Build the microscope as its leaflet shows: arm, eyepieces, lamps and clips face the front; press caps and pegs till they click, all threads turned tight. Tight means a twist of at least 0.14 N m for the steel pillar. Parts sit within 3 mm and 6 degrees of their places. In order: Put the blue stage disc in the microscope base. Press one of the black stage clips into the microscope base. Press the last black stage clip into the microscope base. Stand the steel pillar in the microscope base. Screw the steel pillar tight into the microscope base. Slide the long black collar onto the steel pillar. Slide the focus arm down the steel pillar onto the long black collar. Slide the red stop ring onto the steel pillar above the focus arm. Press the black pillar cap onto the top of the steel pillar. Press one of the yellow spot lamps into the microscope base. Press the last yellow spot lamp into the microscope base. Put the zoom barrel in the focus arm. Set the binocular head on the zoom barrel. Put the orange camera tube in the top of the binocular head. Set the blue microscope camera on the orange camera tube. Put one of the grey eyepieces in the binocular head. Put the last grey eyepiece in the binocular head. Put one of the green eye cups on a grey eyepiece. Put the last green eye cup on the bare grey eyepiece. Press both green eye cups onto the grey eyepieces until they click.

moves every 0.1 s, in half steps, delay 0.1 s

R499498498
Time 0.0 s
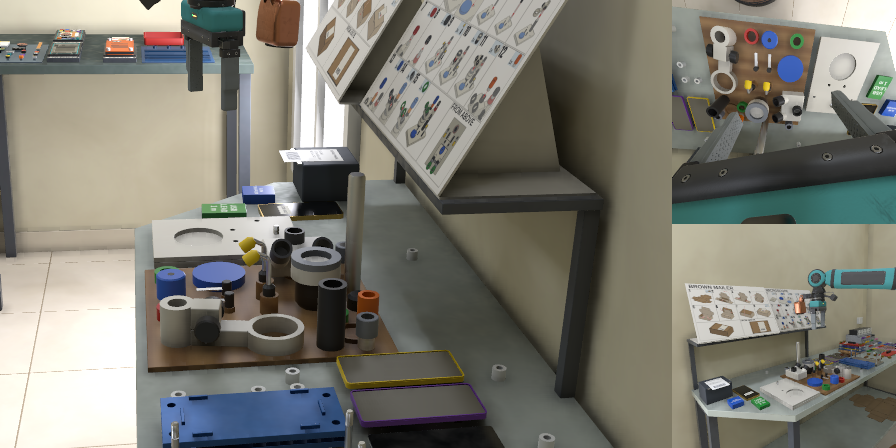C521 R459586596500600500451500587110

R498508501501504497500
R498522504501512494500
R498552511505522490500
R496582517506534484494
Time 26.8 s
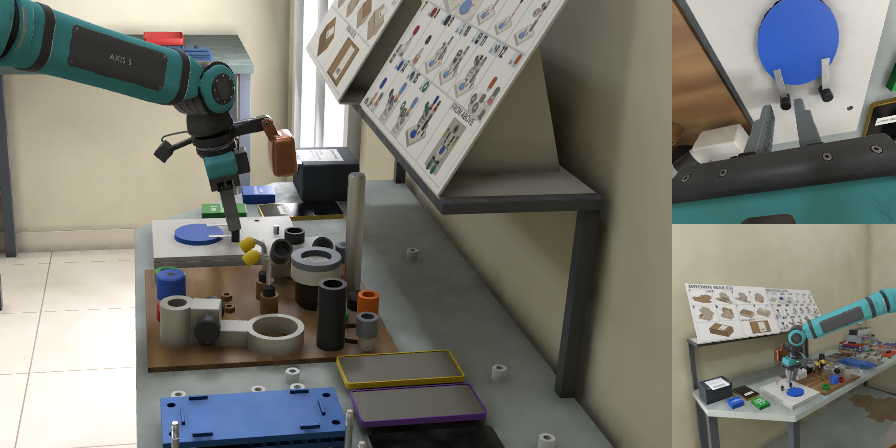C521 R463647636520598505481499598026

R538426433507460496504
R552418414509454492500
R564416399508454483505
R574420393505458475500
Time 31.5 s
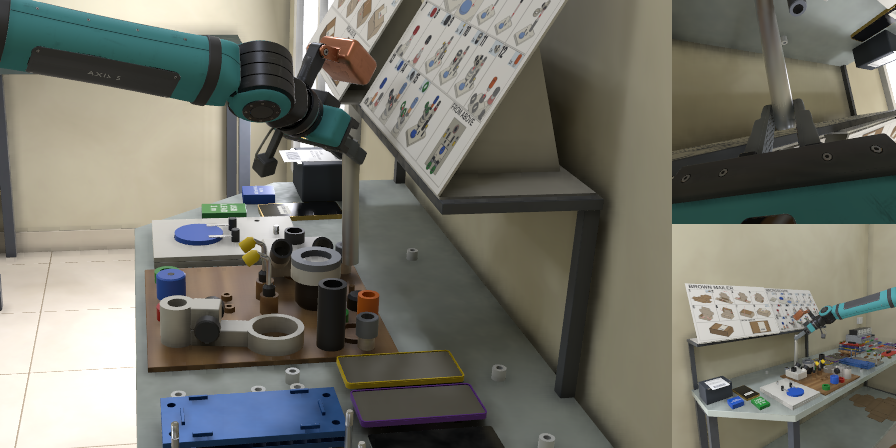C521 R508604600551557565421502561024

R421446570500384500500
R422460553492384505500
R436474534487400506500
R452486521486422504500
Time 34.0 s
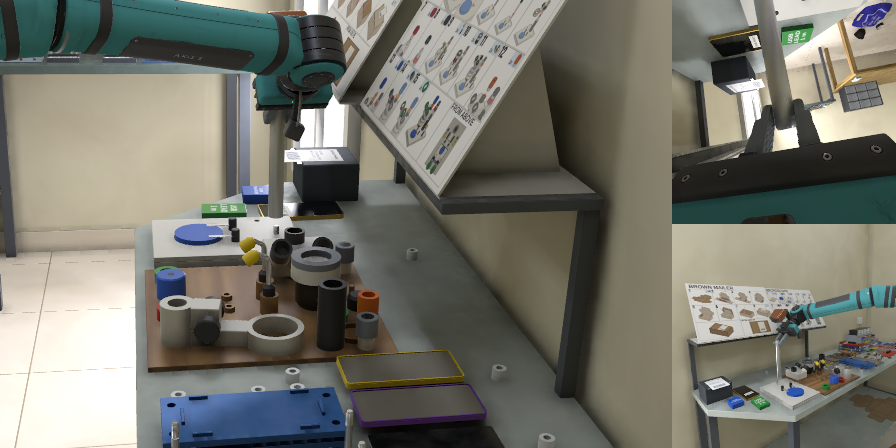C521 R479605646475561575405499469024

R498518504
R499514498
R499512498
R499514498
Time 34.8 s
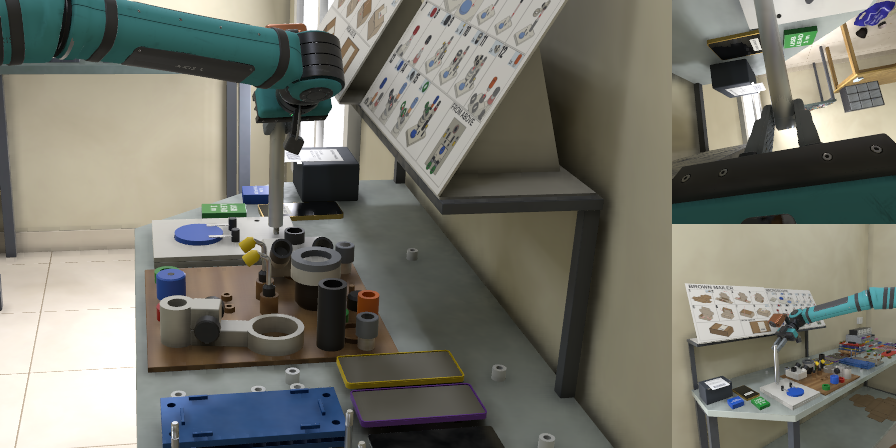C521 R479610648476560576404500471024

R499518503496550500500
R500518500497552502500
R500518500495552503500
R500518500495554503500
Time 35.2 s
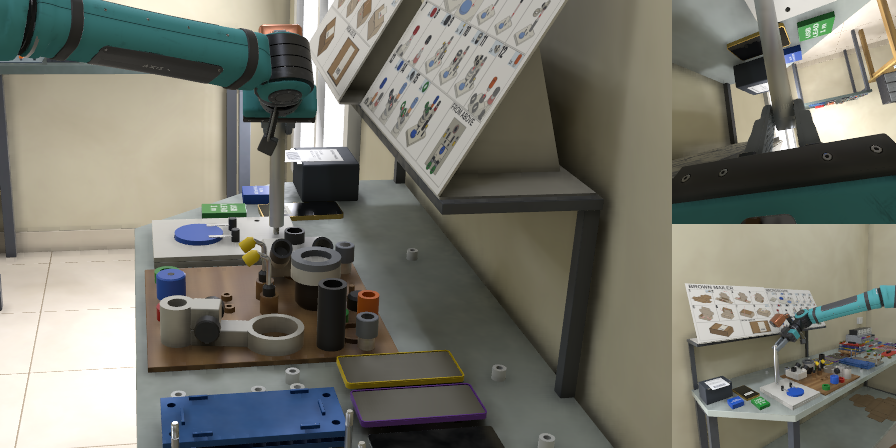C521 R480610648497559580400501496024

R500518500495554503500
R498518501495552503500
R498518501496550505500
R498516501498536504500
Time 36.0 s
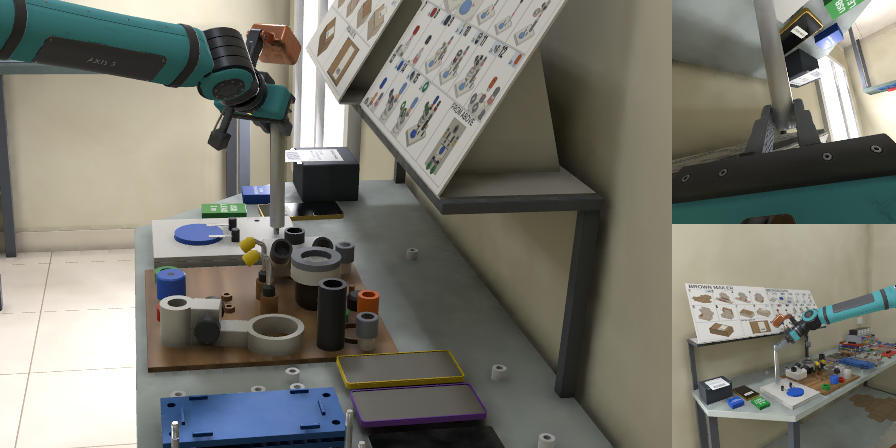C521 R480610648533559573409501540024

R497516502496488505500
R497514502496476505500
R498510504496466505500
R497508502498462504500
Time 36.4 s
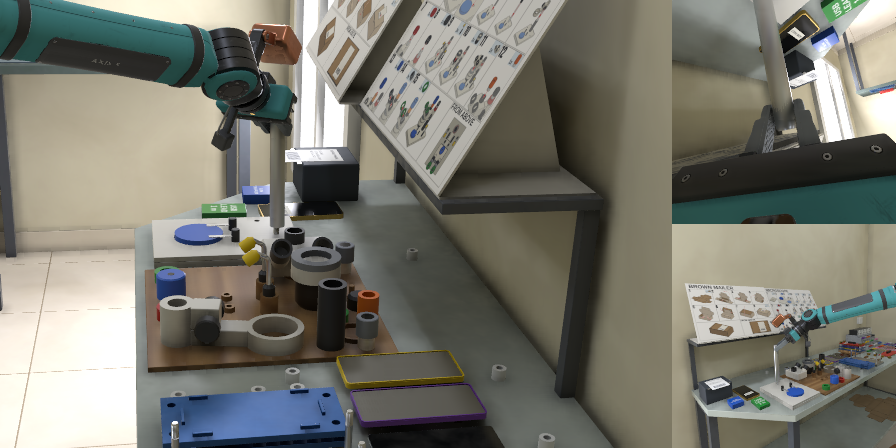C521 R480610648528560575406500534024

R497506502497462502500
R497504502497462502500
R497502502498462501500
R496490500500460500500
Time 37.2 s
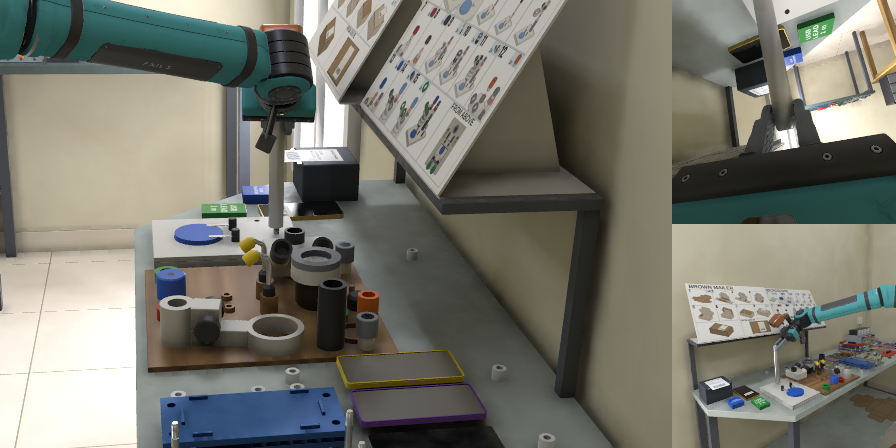C521 R480610648493561579400499492024

R496488498502464499500
R498490497502468499500
R498492497500478500500
R498494497500488500500
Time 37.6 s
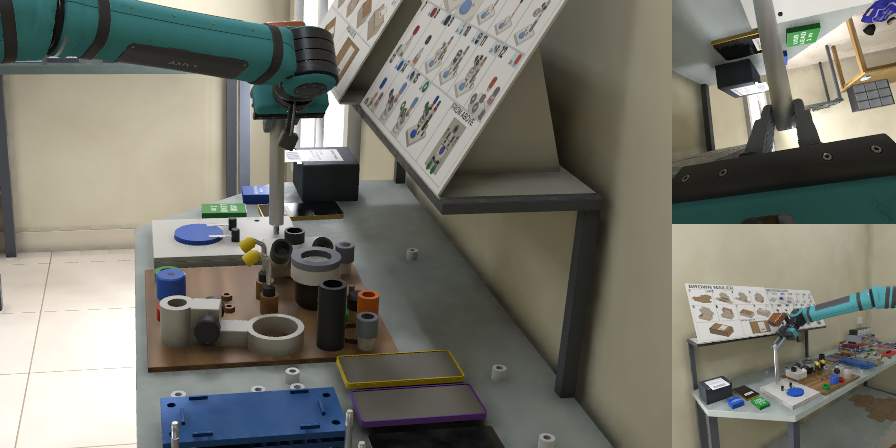C521 R479609648478561576404500472024

hold
hold
hold
hold
R499480484499500498500
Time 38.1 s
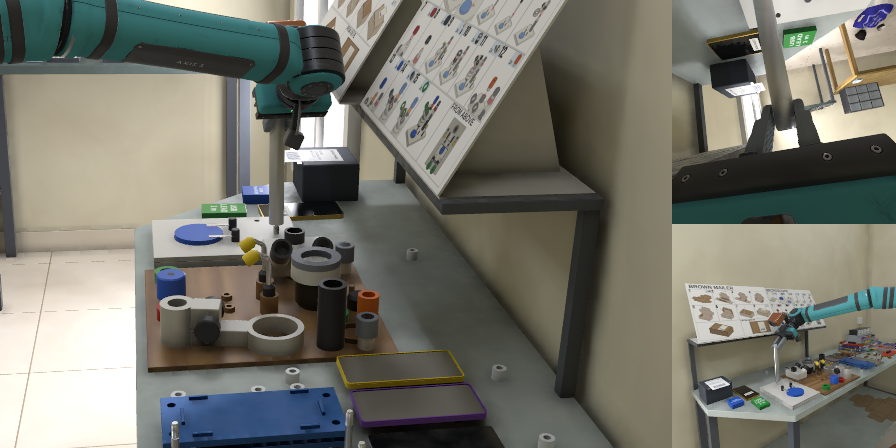C521 R479609648475561575405500469024

R497462466497500495500
R500444441495498492500
R503438420494500490500
R513446409495500496500
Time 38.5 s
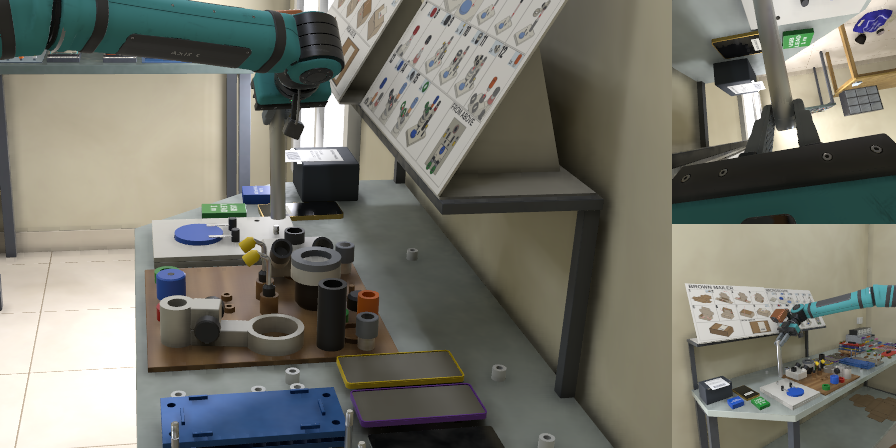C521 R479603642477564574405502469024

R521458403495502503500
R534468402499500506500
R545472400503500508500
R547476410506500506500
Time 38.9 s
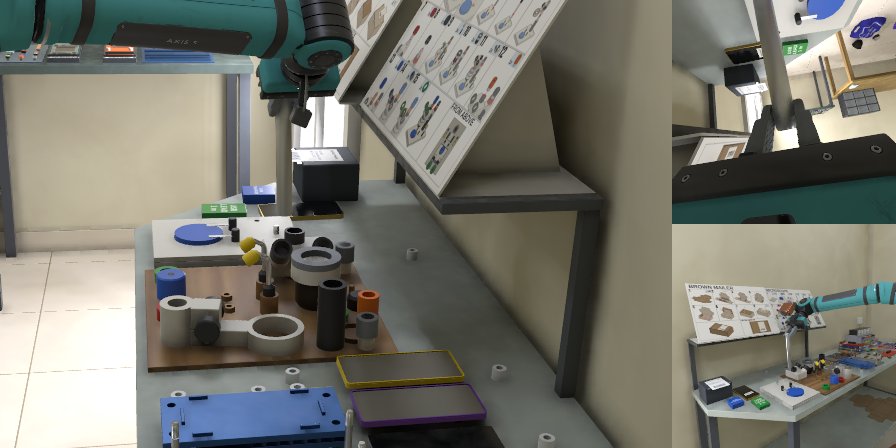C521 R483597627477565572405500469024

R540480429508500505500
R524488463507500503500
R510494494
R499498510
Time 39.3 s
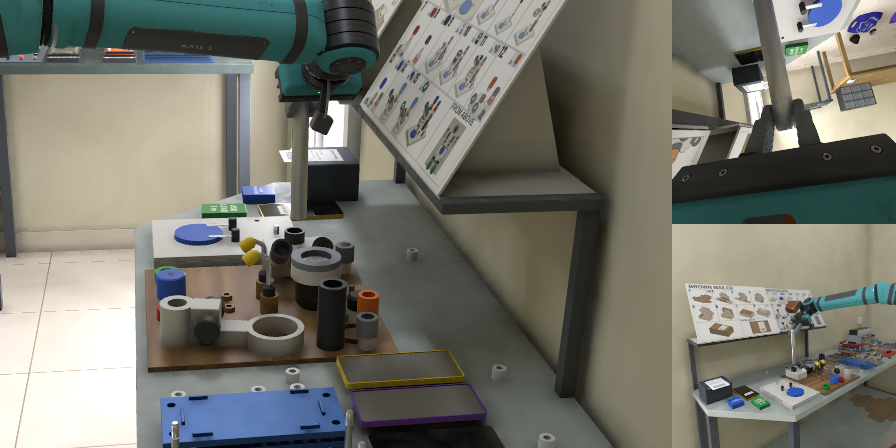C521 R489594617475562575405499469024

R496498512502500499500
hold
R497496502
hold
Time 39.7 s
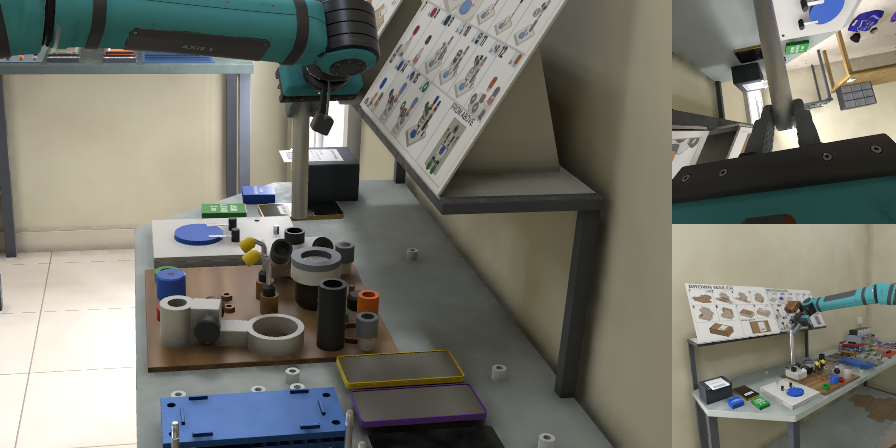C521 R489594618475561575405500469024

hold
R490500518
R480506539501500497500
R463518569499504498500
R454528591500506500500
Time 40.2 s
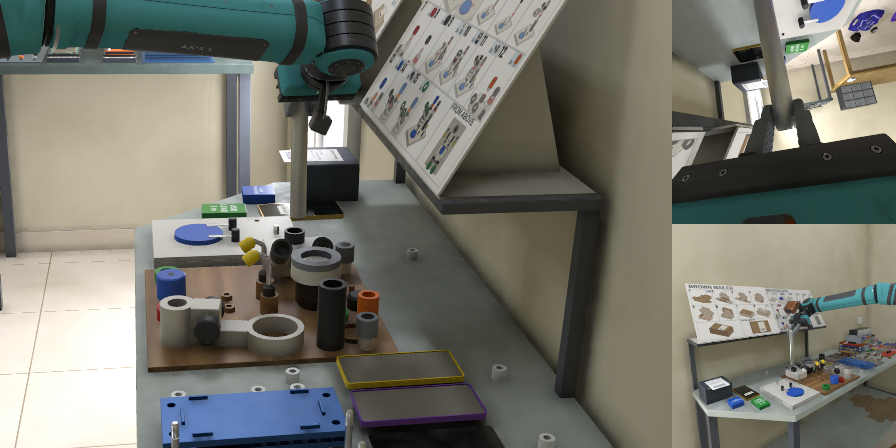C521 R488595621475561575405500469024

R452538607
R458542613501500502500
R471544599501496502500
R481542581
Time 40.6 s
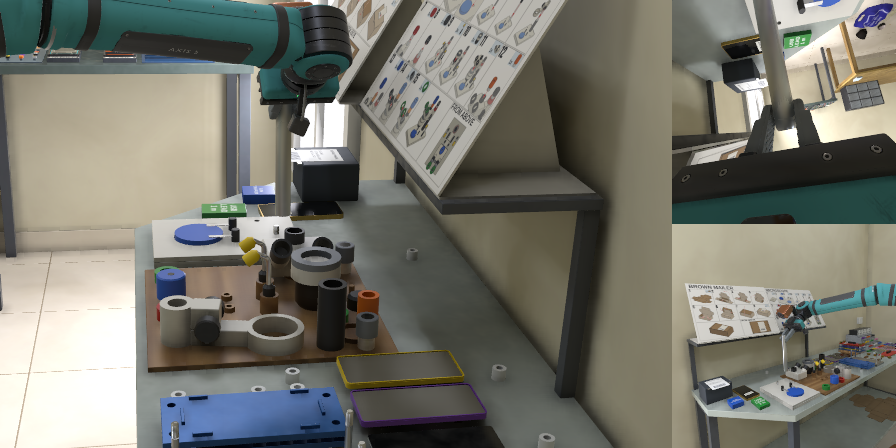C521 R481600637477561575404500471024

R490536554501496502500
R495530529
R497524514
R499518503
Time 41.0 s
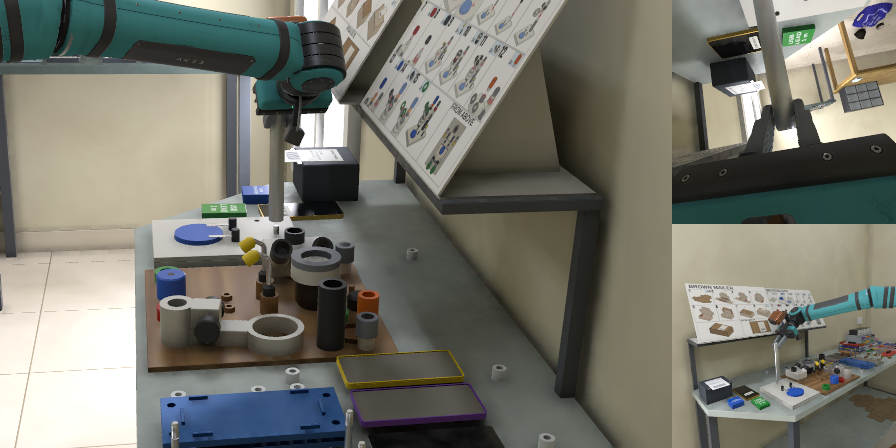C521 R479607648475561575405499469024

R499514498
R499512498
R499512498
R499512498500502500500
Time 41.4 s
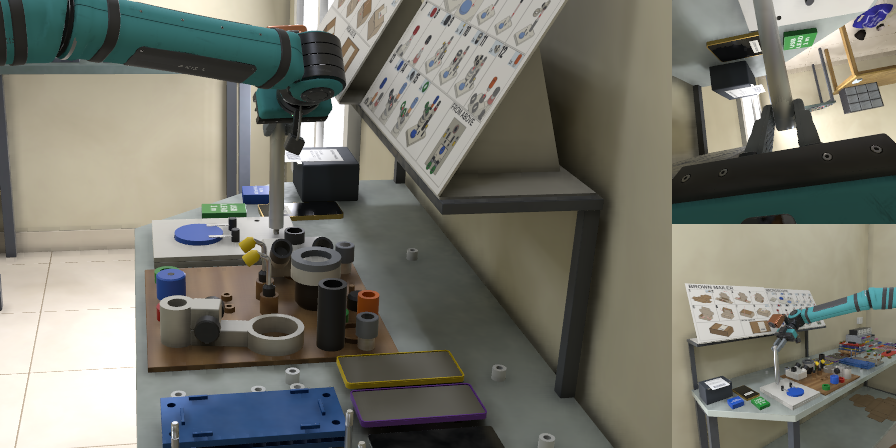C521 R479611648475561575405499469024

R499506498500516500500
R499504498500532500500
R499502503498544501500
R499502503498550501500
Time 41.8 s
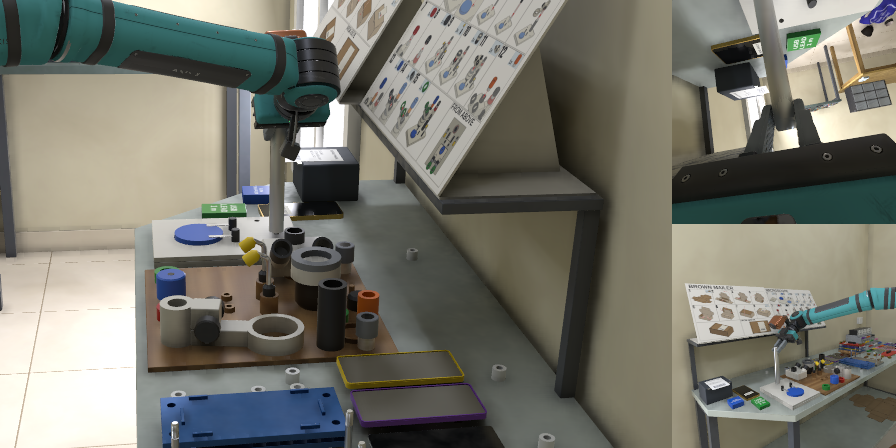C521 R480612648480561577403500476025

R499502503497552502500
R499500503497552502500
R499500503497552502500
R499500503499552503500
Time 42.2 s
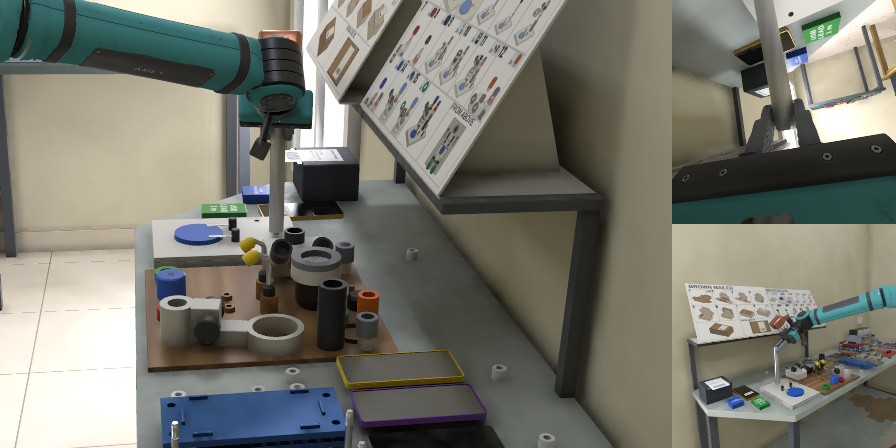C521 R480612648503561579400500504024

R499500503499552503500
R498500504499550503500
R498500504499536503500
hold
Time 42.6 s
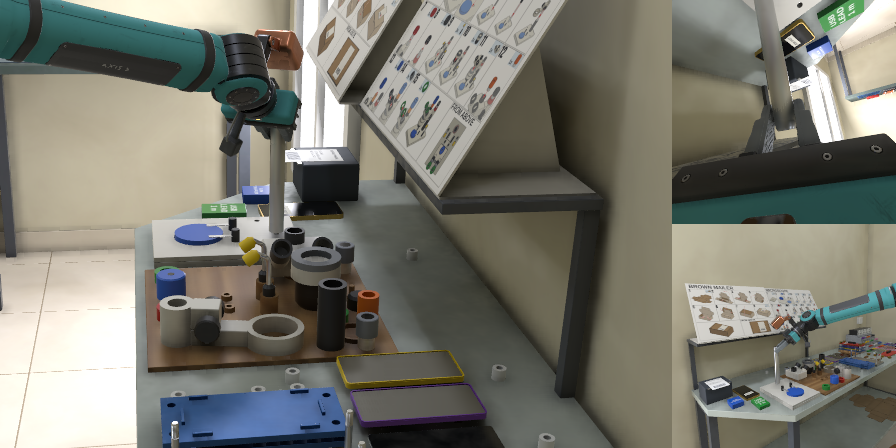C521 R480612648526561575405500532024

hold
hold
hold
hold
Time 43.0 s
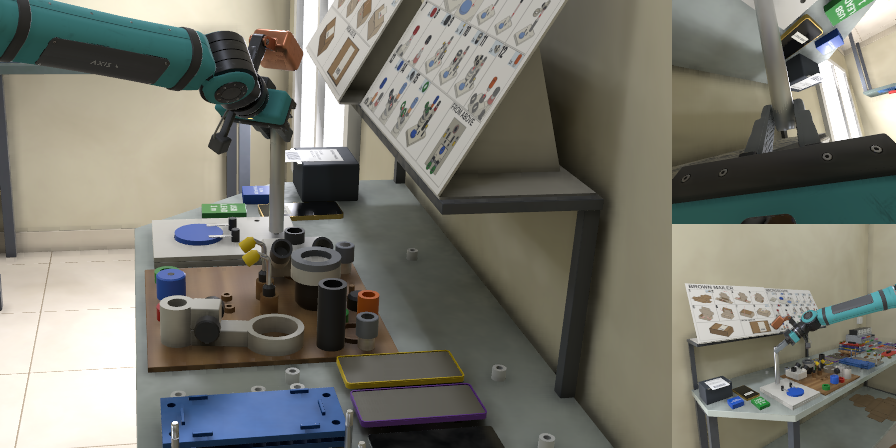C521 R480612648532561572409500540024

R496500505501500502512
hold
R497500502
hold
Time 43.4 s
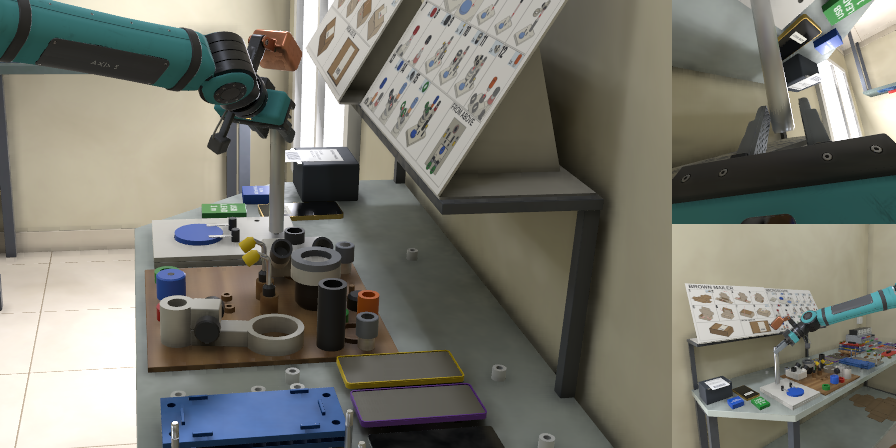C521 R480613649532561573409499540036

R498498497493496504500
R499496498481490507500
R500496500472486511500
R499496498465482513500
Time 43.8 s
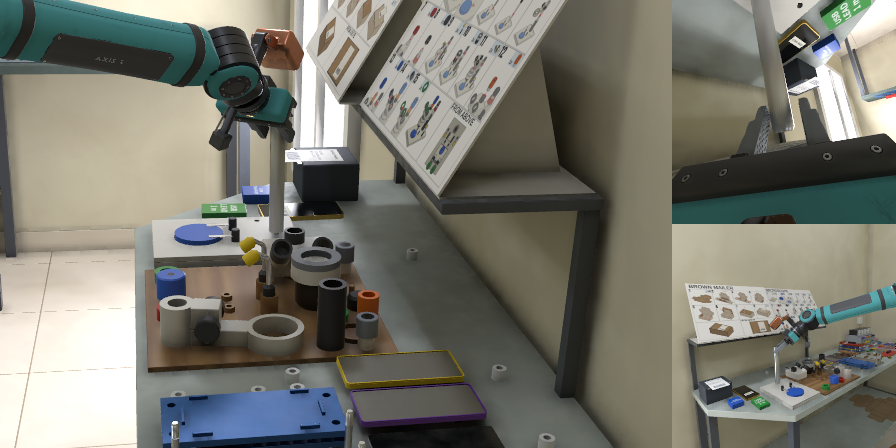C521 R480613649528565570407499538036

R499496498464482514500
R498496497461480513500
R498496497460482512500
R498496497459480510500
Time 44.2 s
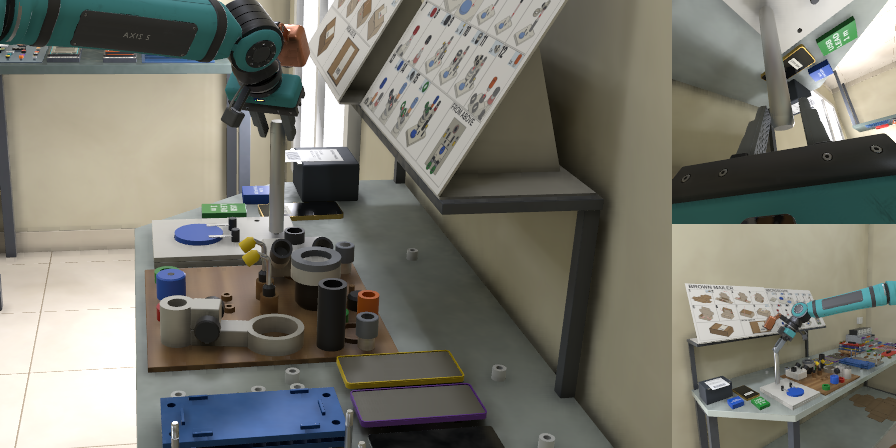C521 R480612649516580557404499528036

R498494497460482509500
R498496497460482509500
R498496497461482506500
R498496494461480506500
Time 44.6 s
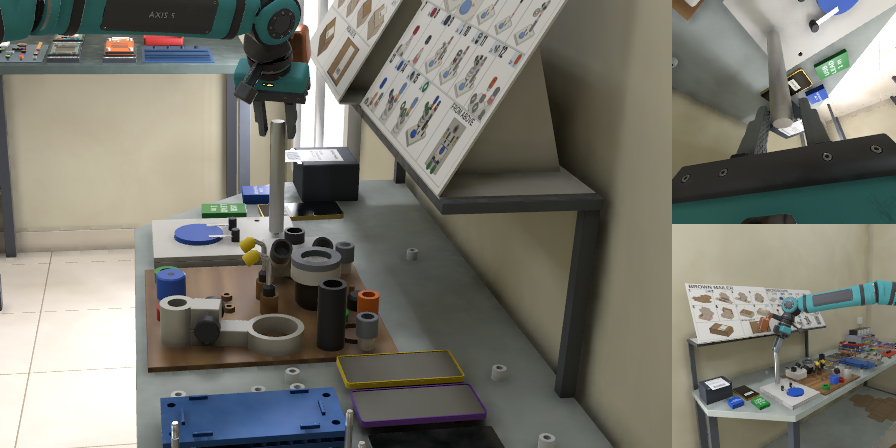C521 R480612648507592539402500518036

R498496494460480504500
R498494494460480504500
R498496494459480503500
R498496494461480502500
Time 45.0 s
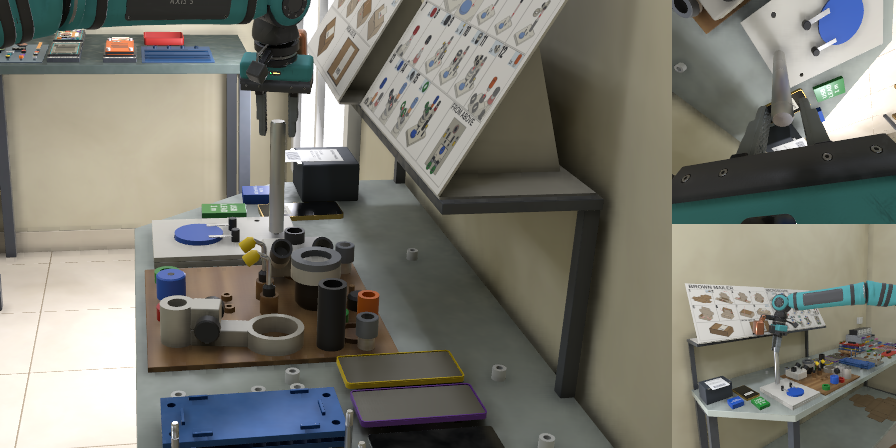C521 R480612648501598518400500507036

R497496495467464500495
R497496495479434497500
R500496496489404498500
R500496496497386499500
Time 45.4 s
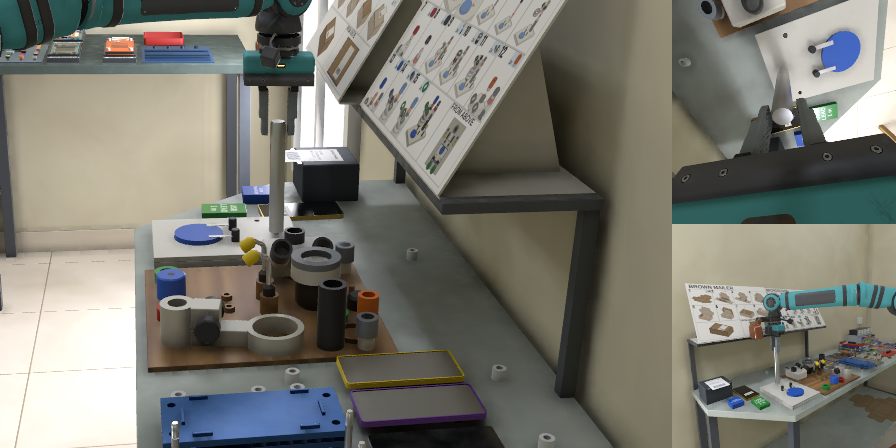C521 R479612647500600501402500482031

R499498498498380501500
R499498498500378500500
R499498498500378500500
R498496497500378500500
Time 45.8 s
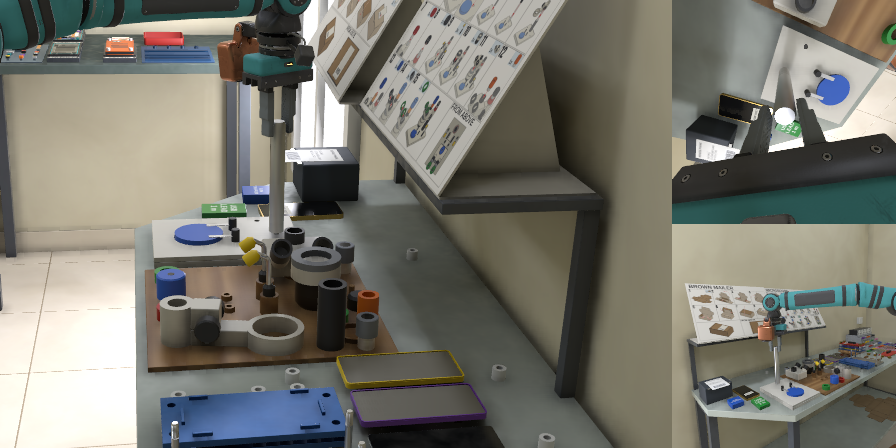C521 R479612647500600500434500424031

R500498496498378501500
R501498497498378501500
R499498498500420500486
R499498498500498500500
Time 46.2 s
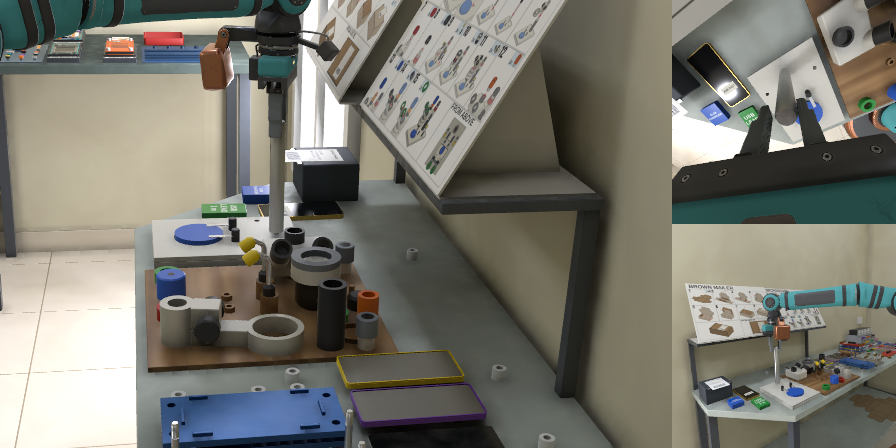C521 R479612647500600500497500400031

R497498499500570500500
R499496503500614500500
R498496501500632500500
R498496501500638500492
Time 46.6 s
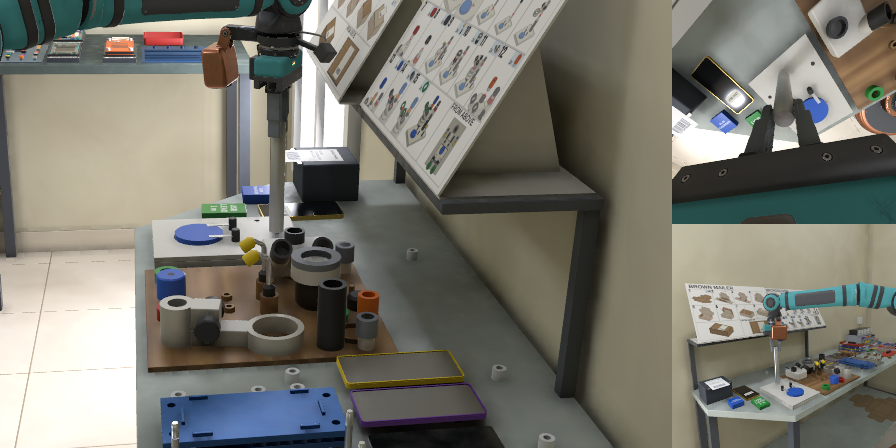C521 R480612646500600500465500406024

R497496502500638500500
R497496502502638499500
R497496502502638499500
R497496502502638499500
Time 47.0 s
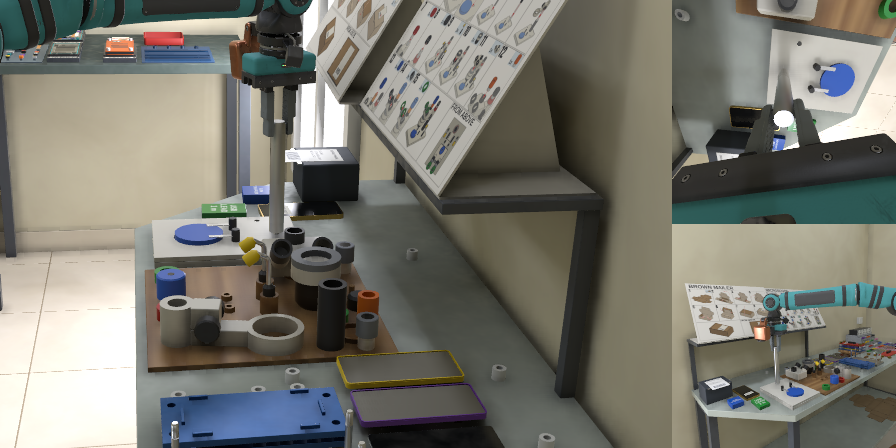C521 R480612647500600500410500456024

R497496502502592499510
R497496502500512500507
R497496502500436500500
R499498498500390500500
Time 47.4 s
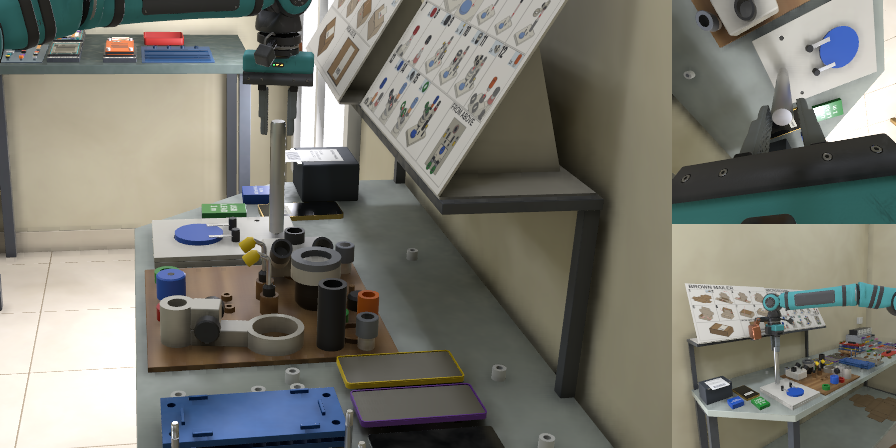C521 R479612647500600500400500494031

R501498497500372500500
R501498497500366500500
R499496498500364500500
R499496498501364502500
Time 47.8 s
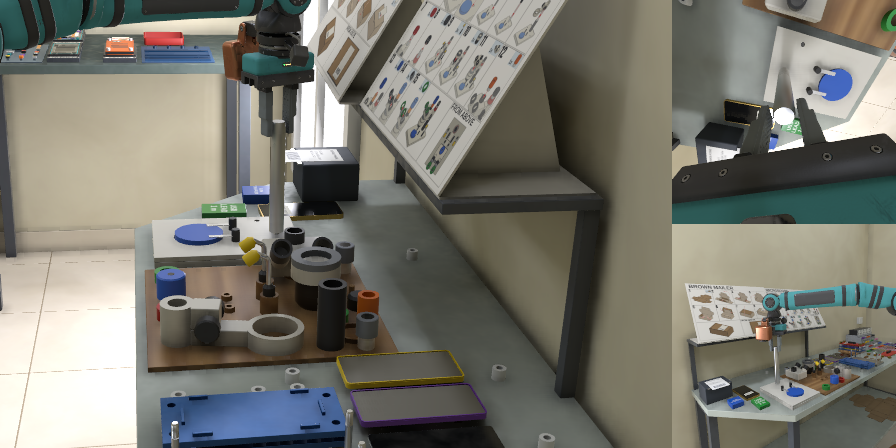C521 R479612647500600500427500431031

R498496497501364502500
R500498496500364500500
R500498496500410500486
R499498498500490500500
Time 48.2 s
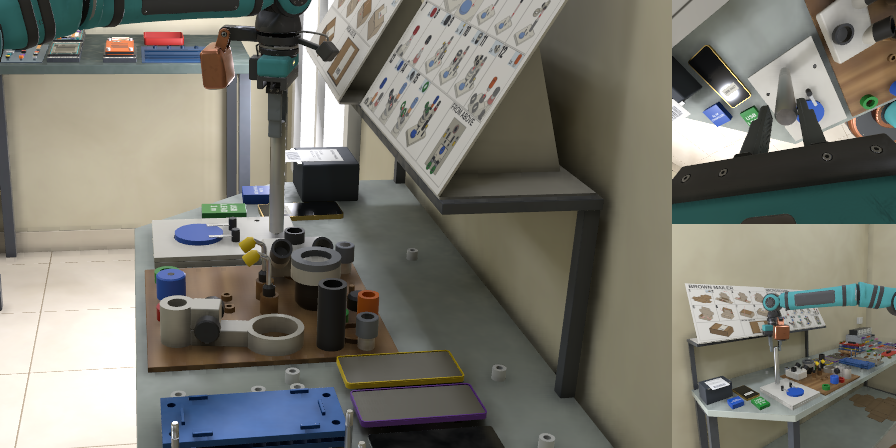C521 R479612647500600500495500400030

R498498501500568500500
R499498503500614500500
R498498501500632500492
R498496501500636500500
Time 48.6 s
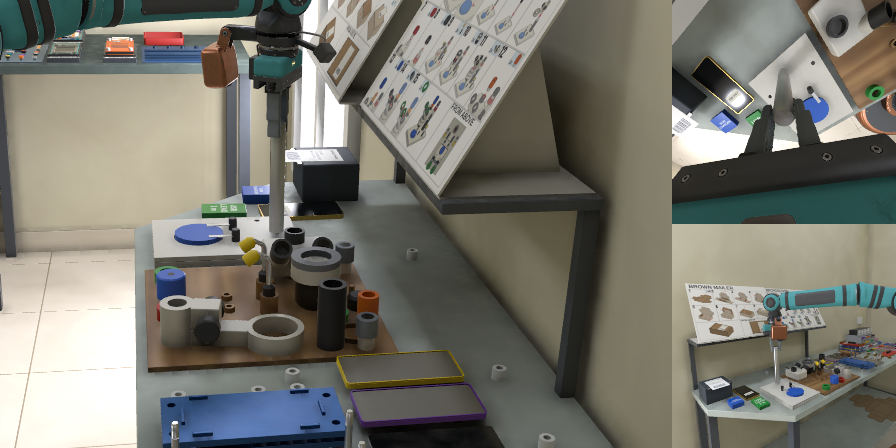C521 R480612647500600500465500406024

R498496501500638500500
R498496501500638500500
R498496501500638500500
R498496501500638500500
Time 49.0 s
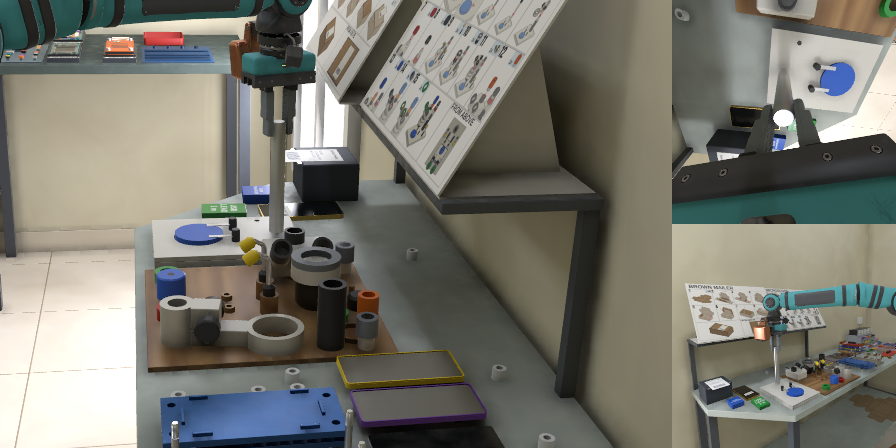C521 R480612647500600500410500457024

R497496499500614500500
R497496499500574500500
hold
R496496500500514500500
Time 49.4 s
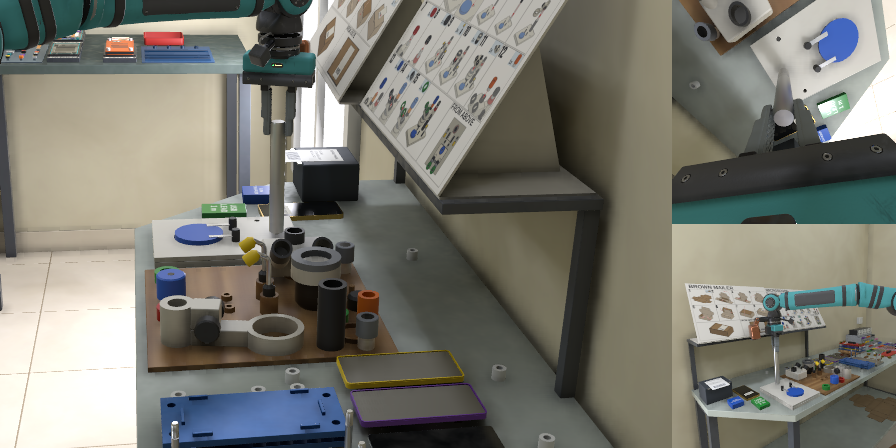C521 R480612647500600500401500512024

hold
hold
hold
R496496500500460500510
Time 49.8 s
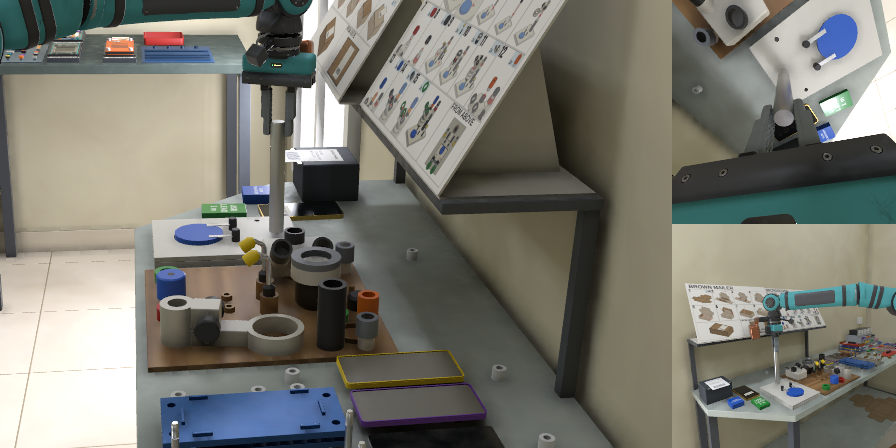C521 R480612647500600500401500516024

R497496499500416500507
R497496499500382500500
R501498497500370500500
R501498497500366500500
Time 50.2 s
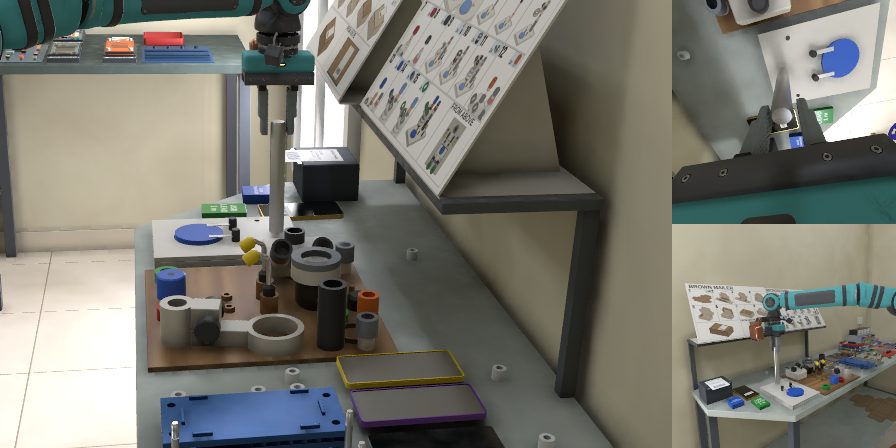C521 R479612647500600500404500472031

R499498498500364500500
R499496498500364500500
R499496498498364501500
R501498497498366501500
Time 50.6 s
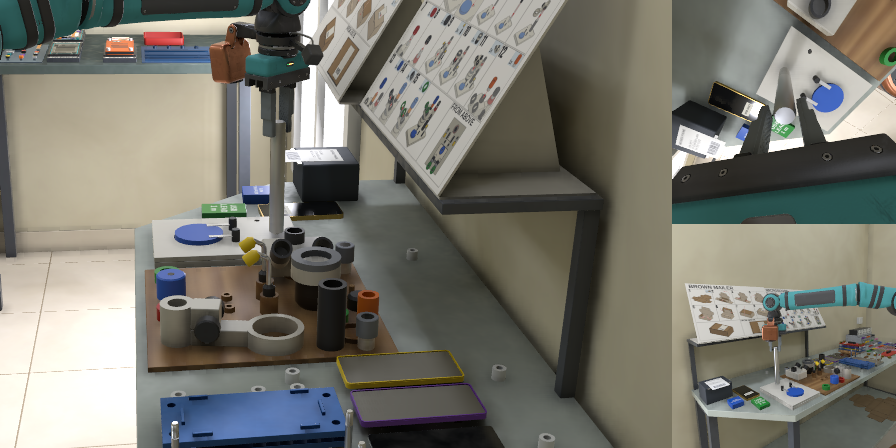C521 R479612647500600500450500413031

R501498497498378501486
R498498497500450500500
R498496497500532500500
R498496501500596500500
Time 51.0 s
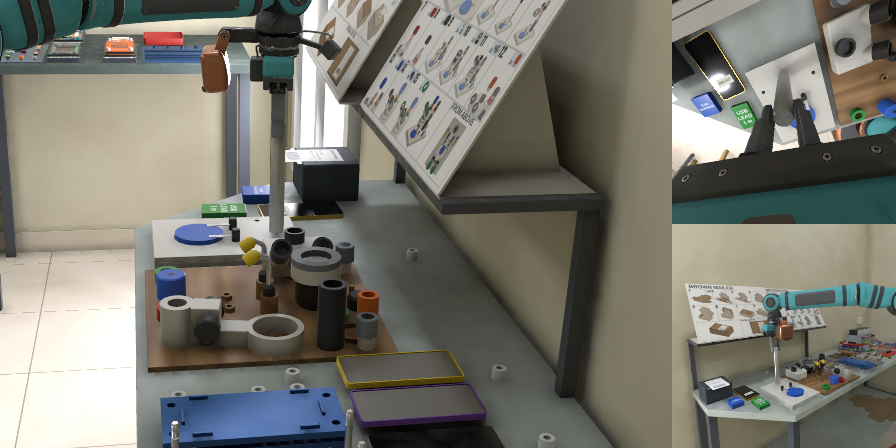C521 R480612646500600500501500400024

R498496501500624500500
R498496501500634500492
R498496501500638500500
R498496501500638500500
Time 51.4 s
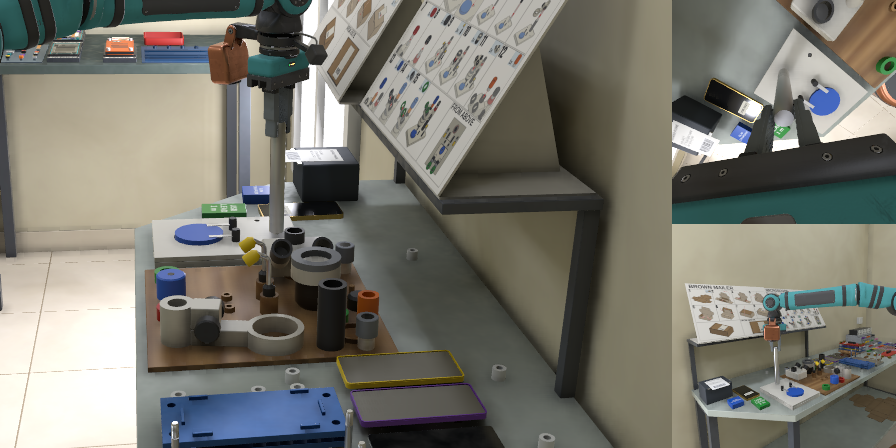C521 R480612647500600500440500420024

R498496501502638499500
R497496502502638499500
R497496502502624499510
R497496502500554500507
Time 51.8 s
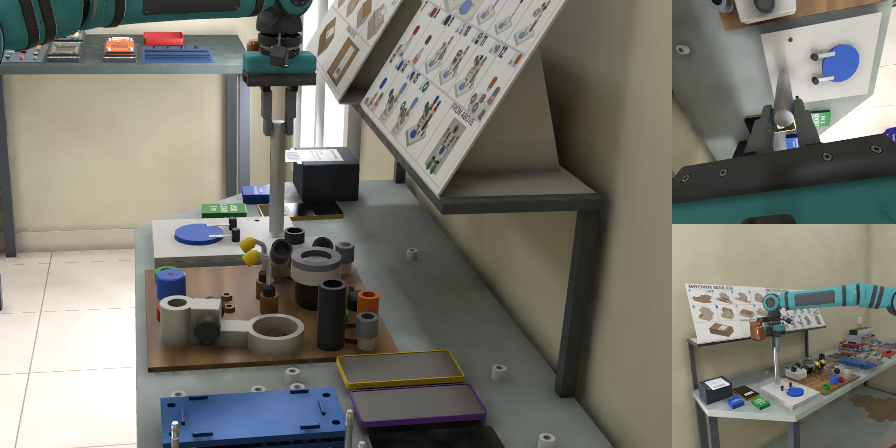C521 R480612647500600500401500484024

R497496499500472500500
R498498497500406500500
R500498496500376500500
R499498498500366500500
